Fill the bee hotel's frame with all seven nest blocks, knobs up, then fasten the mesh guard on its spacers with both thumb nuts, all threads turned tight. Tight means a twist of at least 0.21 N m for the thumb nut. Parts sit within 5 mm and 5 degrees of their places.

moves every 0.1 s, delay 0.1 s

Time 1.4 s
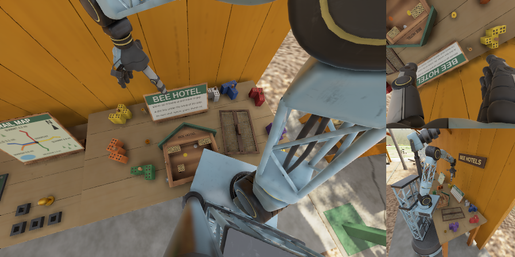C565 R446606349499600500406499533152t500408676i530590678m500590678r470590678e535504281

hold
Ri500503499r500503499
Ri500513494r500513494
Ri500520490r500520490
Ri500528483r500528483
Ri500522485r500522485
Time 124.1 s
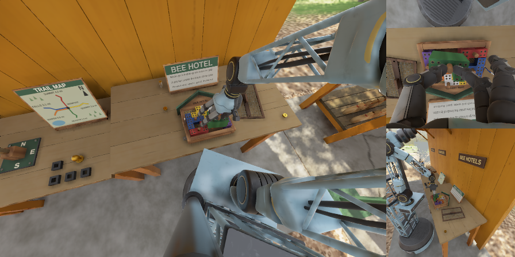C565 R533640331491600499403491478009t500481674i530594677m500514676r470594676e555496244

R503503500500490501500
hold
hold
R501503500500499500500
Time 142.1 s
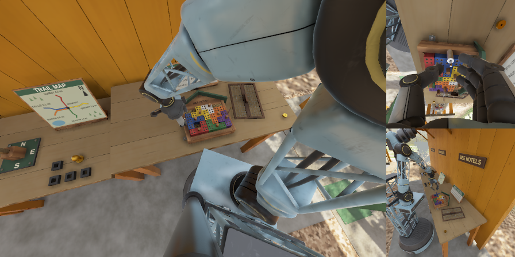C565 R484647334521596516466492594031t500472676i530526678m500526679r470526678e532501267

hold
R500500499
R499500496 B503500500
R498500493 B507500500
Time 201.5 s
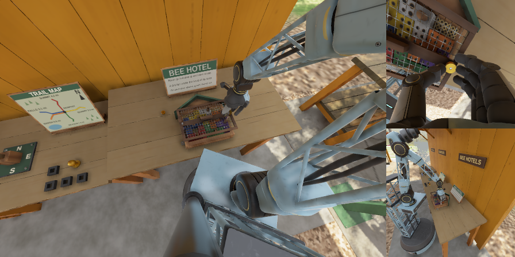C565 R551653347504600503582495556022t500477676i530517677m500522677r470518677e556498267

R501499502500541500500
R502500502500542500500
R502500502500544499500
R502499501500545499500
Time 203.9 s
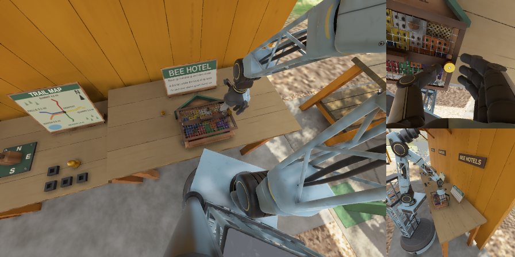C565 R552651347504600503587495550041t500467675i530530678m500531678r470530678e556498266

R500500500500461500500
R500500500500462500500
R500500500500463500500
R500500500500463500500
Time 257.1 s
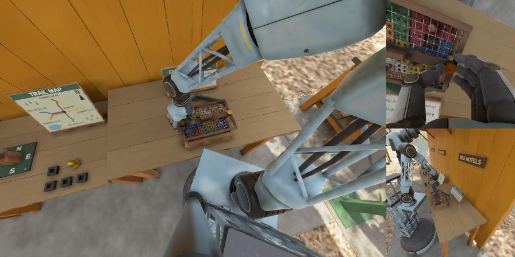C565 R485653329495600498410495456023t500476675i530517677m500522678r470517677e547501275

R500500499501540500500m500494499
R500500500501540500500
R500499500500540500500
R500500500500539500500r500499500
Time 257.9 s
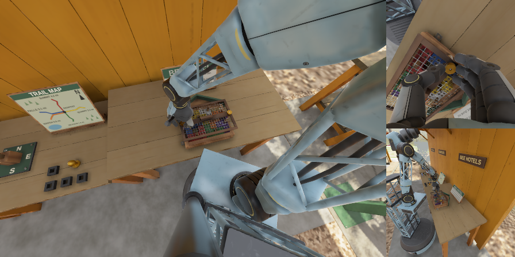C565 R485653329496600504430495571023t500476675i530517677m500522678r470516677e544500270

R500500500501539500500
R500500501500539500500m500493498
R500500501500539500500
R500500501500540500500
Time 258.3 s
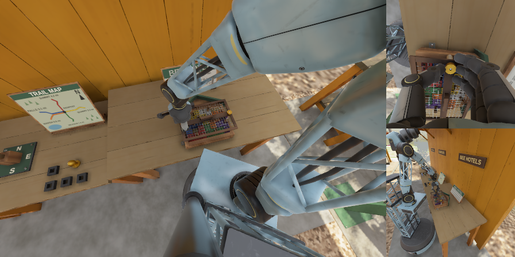C565 R485653329499600505480495598022t500476675i530516677m500522678r470516677e542500269

R500500500501540500500
R500500501501540500500
R501500501500540500500
R501500501500541500500m500494498
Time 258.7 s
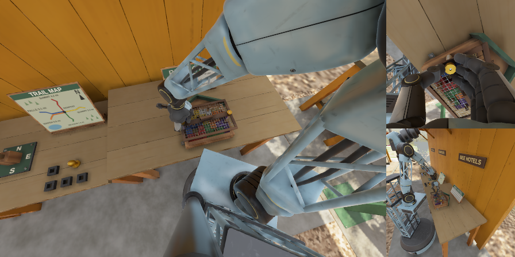C565 R485653329501600505531494595022t500476676i530516677m500521678r470516677e541500269

R501500501500542500500
R501500500500542500500
R501500500500543500500
R501500500501544500500
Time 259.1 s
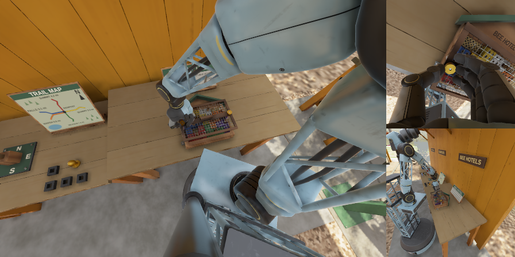C565 R485653329504600503585495553023t500476676i530516677m500521678r470516677e538501270

R501500500501544500500
R501500500500545500500
R501500500500546500500t500506498
R501500500500543500500t500503499m500498499
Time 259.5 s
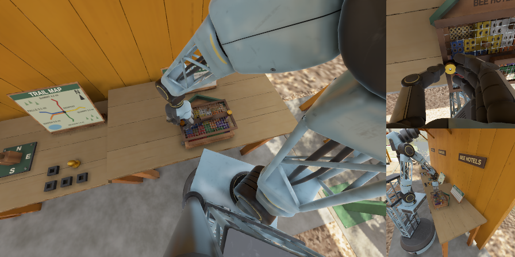C565 R485653329505600500599495490023t500476676i530516677m500521678r470516677e536501270

R501500500500536500500t500499500m500501500
R501499500500514500500i500501500r500501500
R501499499500487500500t500499500m500501500
R501498500500468500500t500499500i500502500m500501500r500502500
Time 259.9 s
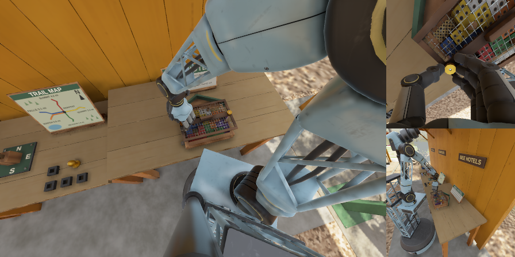C565 R485653329504600498590495456025t500474676i530516677m500522678r470516677e536501269

R500498500500458500500t500498500i500503500m500502500r500503500
R500498500500455500500t500494500i500508501m500506500r500508501
R501499499500455500500t500491500i500511501m500507500r500511501
R501499500500455500500t500494500i500510501m500506500r500510501
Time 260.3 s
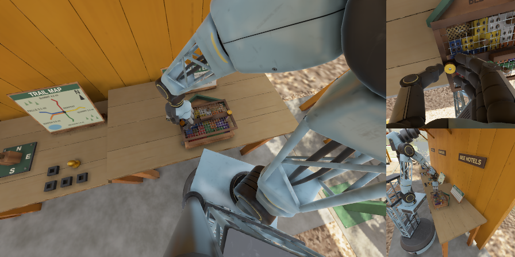C565 R485652329504600501599495516032t500471676i530521677m500526678r470521677e538500269

R500498500500456500500t500498500
R500498500500457499500i500503500r500504500
R500499500500458499500i500502500
R500500500499459500500r500501500
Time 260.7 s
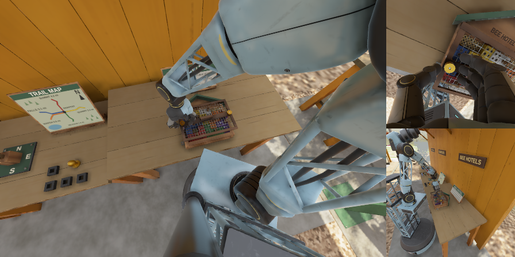C565 R485652329504600504575495566041t500466676i530529678m500530678r470529678e540500268

R500499500499459500500
R500499500500459500500
R500500500500460500500
R501500500500461500500
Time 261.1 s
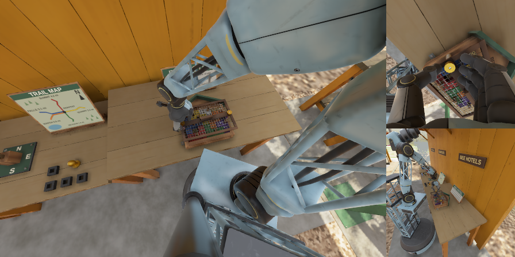C565 R485651329501600506515494599041t500467676i530530678m500530678r470530678e542500268

R500500500500462500500
R500500499500462500500
R500500500499462500500
R500500500499462500500
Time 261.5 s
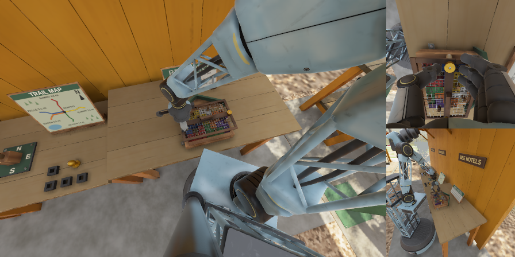C565 R485651329498600506466494594041t500467676i530530678m500530678r470530678e544499268

R501500500500462500500e500500500
R501500499500462500500
R500500499500462500500
R500500501500462500500
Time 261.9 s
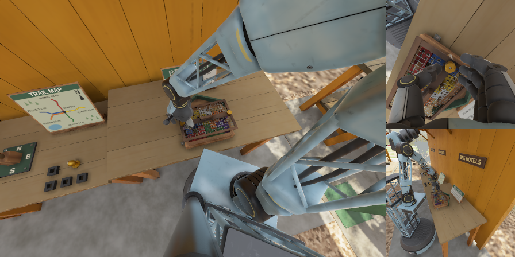C565 R485652329495600503417494555041t500467676i530530678m500530678r470530678e545499269

R500500500500461500500
R500500499500461500500
R501500500500461500500t500502500i500498500m500498500r500498500
R500500500500460500500i500499500r500499500
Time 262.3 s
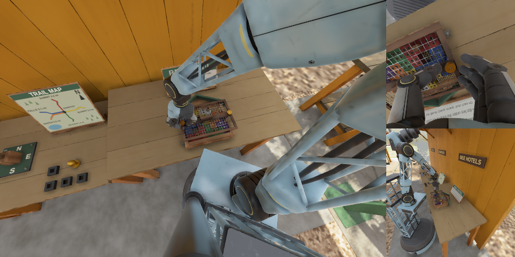C565 R484652328494600501400494501041t500467676i530530678m500530678r470530678e546500271

R500500500500459499500t500505499i500498500m500497500r500498500
R500500500500459499500t500501500i500501500m500499500r500501500
R500500501499458500500t500503499i500499500m500498499r500499500
R500501500499457500500t500500501m500500499
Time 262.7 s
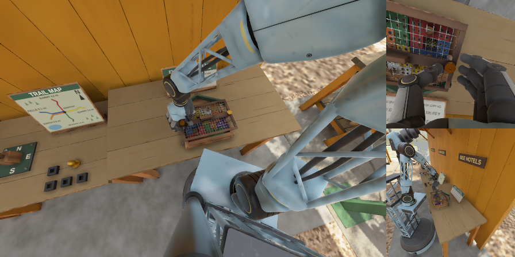C565 R485652328495600498413495451035t500470676i530529678m500528678r470529678e547500273

R500502500500456500500t500500501m500501500
R500501500500455500500t500500501m500501500
R501501500500453500500t500504500i500497501m500497501r500497501
R501502500500452500500t500506499i500496500m500496500r500496500
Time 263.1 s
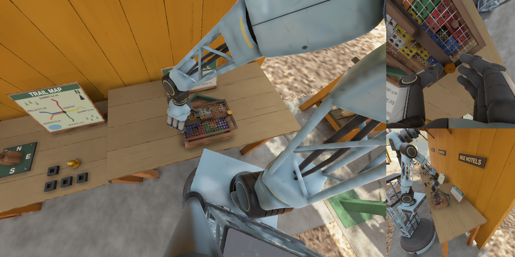C565 R485652328498600495469495405035t500470676i530528678m500528678r470528678e548501279

R500502500500456500500t500506499i500495500m500496500r500495500
R500501500500462500500t500505500i500495500m500495500r500495500
R500501500500474500500t500501500i500495500m500495500r500495500
R500500499500488500500t500502499i500500499m500500499r500500499
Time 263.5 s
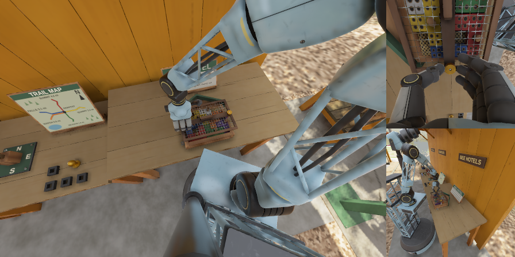C565 R485653328501600495525495403026t500474676i530524678m500524678r470524678e549502282

R500500500t500505498i500500499m500500499r500500499
R500500500t500508497i500499499m500499499r500499499
hold
R500499499500507500500t500505499i500499500r500499500
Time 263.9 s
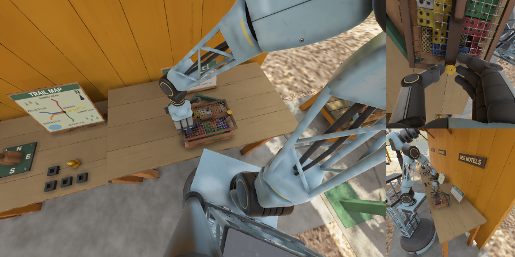C565 R485653329501600495535495406023t500476675i530522677m500522677r470522677e550502283

R500499499500520500500t500505499
R500499499500532500500t500506498i500499500m500498500r500499500
R500499499500541500500t500507498
R500499498500546500500i500498500m500496500r500498500
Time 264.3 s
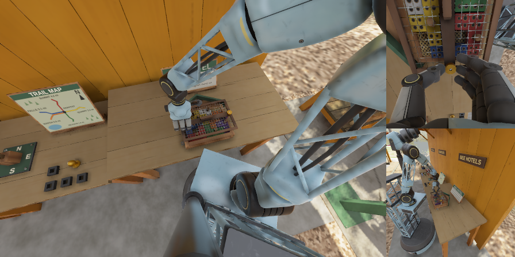C565 R485653329500600495510495401024t500476676i530521677m500523677r470521677e549502281

R500499498500547500500t500507498m500496499
R500499499500547500500
R500500499500546500500
R500500499500545500500t500508498i500499500m500496499r500499500
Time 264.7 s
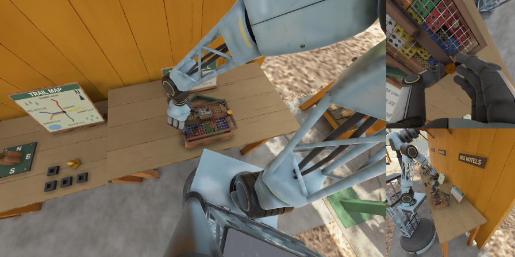C565 R484653329497600496446495416023t500476676i530519677m500522678r470519677e547501278

R500499499500544500500
R499499499501543500500
R499500499501542500500
R499500499500541500500t500508497
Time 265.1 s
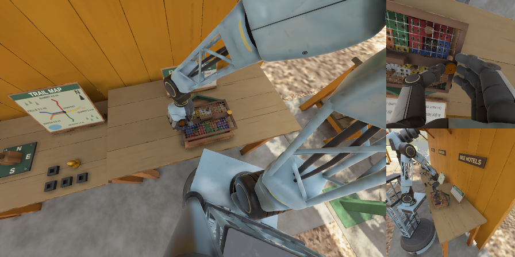C565 R485653329495600499404495472023t500476676i530519677m500522678r470519677e546500274

R499500499500541500500
R499500499500541500500
R499499500500540501500
R499499500501540501500
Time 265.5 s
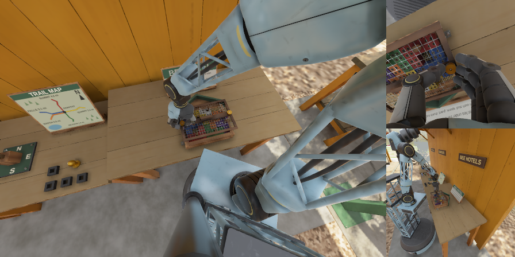C565 R485653329495600501403495524023t500477676i530519677m500522678r470519677e545500272

R499499500501540500500
R499500500500540500500
R499500501500539500500
R499499501500539500500t500507498
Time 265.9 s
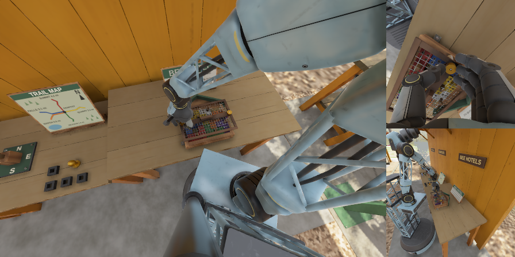C565 R485653328496600504432494573022t500477676i530519677m500523678r470518677e544500270

R499499501501539500500m500495498
R500499501501539500500
R500499501500539500500
R500500501500540500500
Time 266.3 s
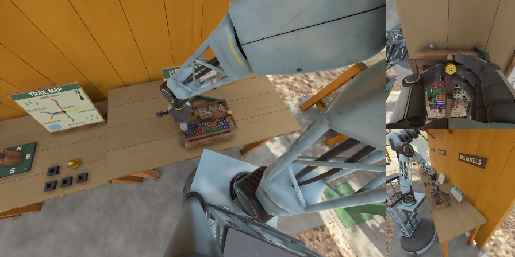C565 R485653328499600506488494599023t500477676i530519677m500523678r470518677e541500269

R500500501501541500500
R500499501501541500500
R501499502500541501500
R501500501500542500500
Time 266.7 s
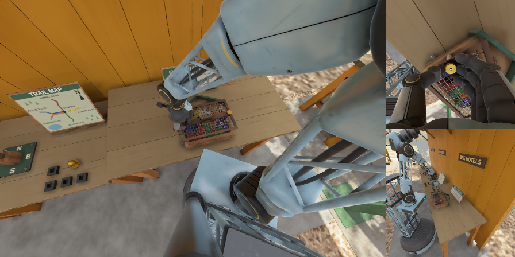C565 R485653328502600505539495592023t500477676i530519677m500523678r470518677e540500269

R501500501500543500500e492501498
R501500501501543500500m500495499
R501499501501544500500
R502500501500545500500
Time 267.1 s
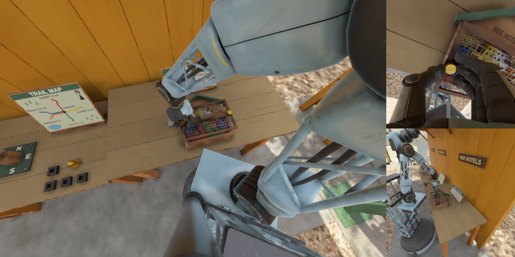C565 R485653328504600503585495552023t500477676i530519677m500522678r470518677e537500268

R502500500500546500500
R502500500500547500500
R502500500500545500500t500504499m500497499
R502500500500539500500t500501500m500499500
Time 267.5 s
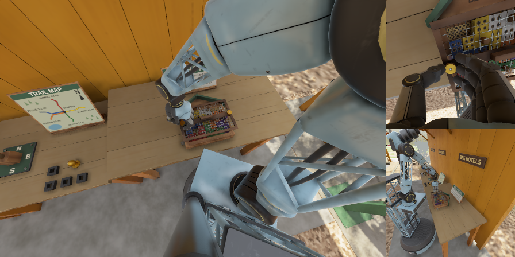C565 R484653329504600499598496480022t500477676i530519677m500522678r470518677e535501269

R502499499500525500500t500499500i500501500m500501500r500501500
R502499500500499499500
R502498501500476499500t500500499i500502500m500501500r500502500
R501498500500461500500i500502500m500502500r500502500
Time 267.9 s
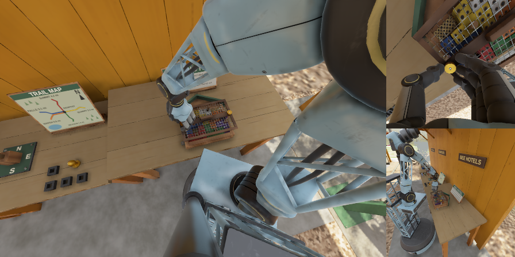C565 R485653328504600498590496457026t500474677i530519677m500523678r470519677e535501269

R500498499500455500500t500497499i500505500m500505500r500505500
R500498500500455500500t500492500i500509501m500508500r500509501
R500499500500455500500t500492500i500509501m500506500r500509501
R501499500500456500500t500495500m500503500
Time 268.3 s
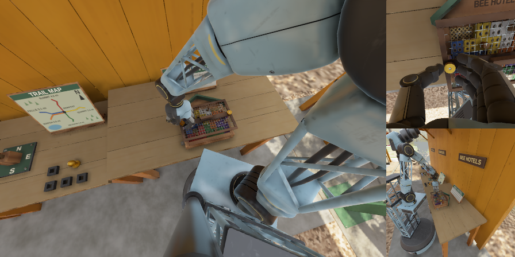C565 R485652329505600501598495517033t500471676i530524677m500527678r470524677e537500268

R501498500500457500500t500499500
R500498500500458500500
R500499500500458500500i500501500r500501500
R500500500500459500500
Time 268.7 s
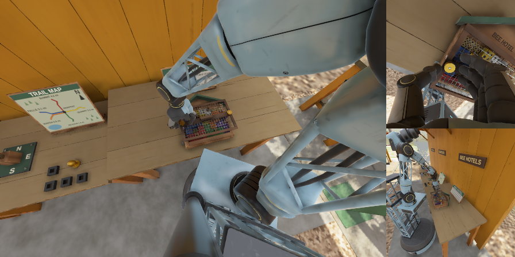C565 R485652329503600505562495578040t500467676i530530678m500530678r470530678e540500267

R500500500500460500500
R500499500500460499500
R500500500500460499500
R500500500499461500500
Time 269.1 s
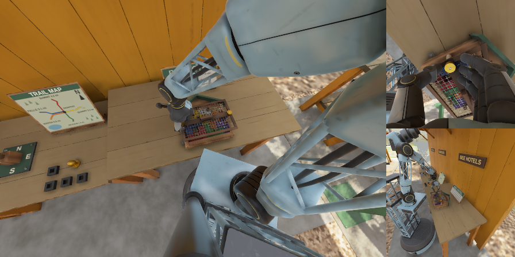C565 R485652329500600506507494600040t500467676i530530678m500530678r470530678e542500267

R500500499499462500500
R501500499500462500500
R501500500500462500500
R500500500500462500500
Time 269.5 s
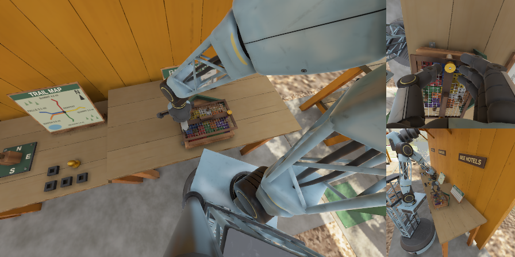C565 R485652329498600505458494591040t500467676i530530678m500530678r470530678e543499268

R500500500499462500500
R500500500499462500500
R500500500500462500500
R500500500500462500500
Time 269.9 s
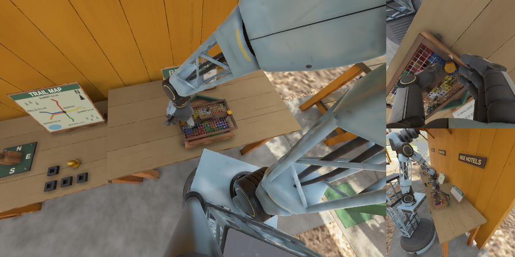C565 R484652329495600503416494554040t500467676i530530678m500530678r470530678e544500269

R500500500500461500500
R500500500500461500500t500501500i500499500m500499500r500499500
R501500500500460500500t500502500
R501499500500459500500t500505499i500498500m500498500r500498500e500501504
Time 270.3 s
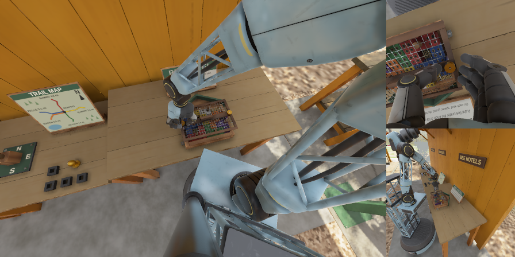C565 R484652328494600500400494493040t500467676i530530678m500530678r470530678e546500272

R500500500500459500500t500502500
R500500500500459500500t500503499
R500501500500458500500t500499500
R500501500500457500500t500499500
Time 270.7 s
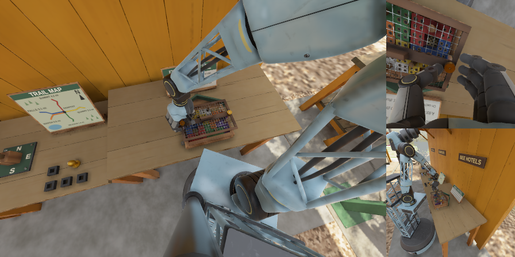C565 R485652328495600497423495437035t500470676i530529678m500529678r470528678e546500274

R500502500500456499500t500499500
R501501500500456499500t500502500i500498500m500498500r500498500
R500501500500455500500t500504500i500495500m500495500r500495500
R500501500500455500500
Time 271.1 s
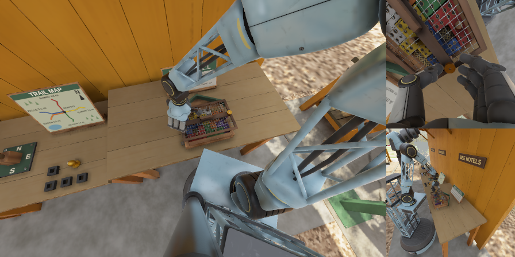C565 R485652328499600496477495403034t500470676i530528678m500528678r470528678e547501278

R500502500500459500500t500504500i500495500m500495500r500495500
R500502500500466500500t500504500i500495500m500495500r500495500
R500501500500479500500t500501500i500500499m500499500r500500499
Rt500503499i500500499m500499499r500500499
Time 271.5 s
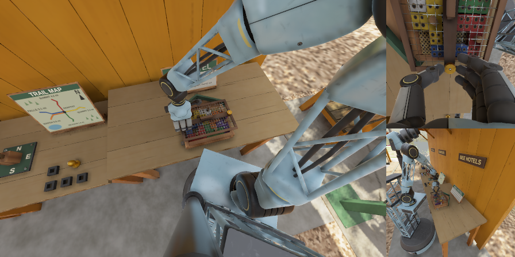C565 R485653328501600496528496404026t500474676i530522678m500523678r470522678e548502281

Rt500506498i500499499m500498499r500499499
hold
R500500499500502500500t500507498i500497500m500497499r500497500
R500499499500512500500m500496499
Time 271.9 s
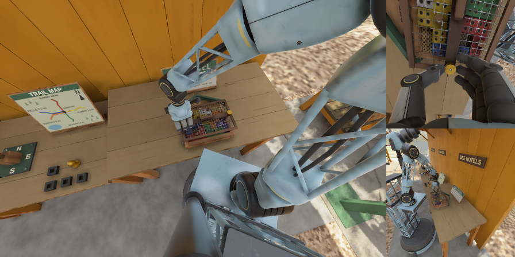C565 R485653329501600496535496406024t500475675i530521677m500522678r470521677e548502281

R500499499500525500500
R500499499500536500500i500499500r500499500
R500499499500543500500i500499500m500496499r500499500
R500499499500546500500
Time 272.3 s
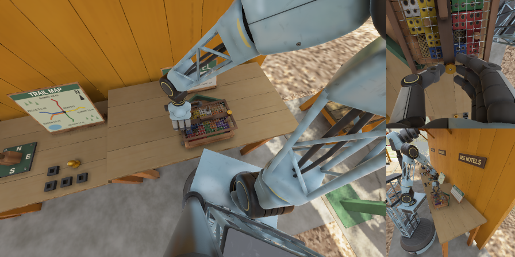C565 R484653328499600495496495400023t500476675i530519677m500522678r470519677e547502279

R500499499500546500500r500499500
R500499499500546501500t500507498i500499500
R500499499500545501500m500495499
R500499499500544500500
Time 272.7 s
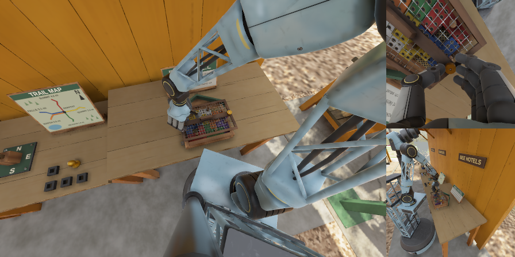C565 R485653329496600496441495419023t500476675i530519677m500522678r470518677e546501277

R499499499500543500500
R499499499500542500500r500499500
R500499499500542500500
R499499500500541500500
